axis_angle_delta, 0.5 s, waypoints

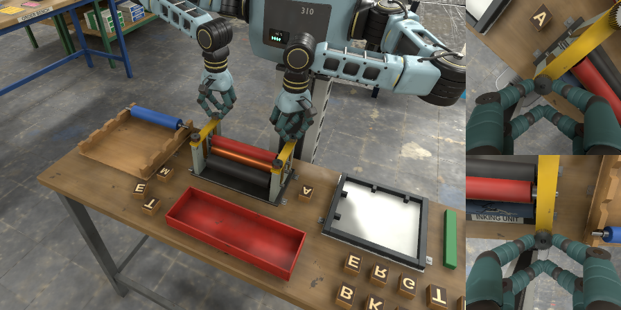R 381 -117 960, 0 0 -100, 10 -100 0, 18, tips 19 -17 129, 19 17 130, -19 5 126, -19 -5 126. L 384 101 960, 0 0 -100, 74 -68 -1, 18, tips 18 16 129, 19 -17 130, -19 -4 125, -19 5 126. Base. Camera 1025 273 1469, -65 -35 -67, -46 89 -1

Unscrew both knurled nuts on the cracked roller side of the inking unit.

right position: 1.4 -1.7 0.1; rotation: 0.00 0.00 1.00 71.5; gripper: 0.3; thumb: 0.0 3.2 -2.0; index: 0.0 -4.7 -3.9; middle: 0.0 -3.4 -3.1; ring: 0.0 3.4 -3.1
left position: 2.2 -0.3 0.1; rotation: 0.00 0.00 1.00 72.1; gripper: 0.3; thumb: 0.0 -3.3 -2.1; index: 0.0 4.8 -3.9; middle: 0.0 3.3 -2.9; ring: 0.0 -3.3 -2.9
base: 0.0 0.0 0.0
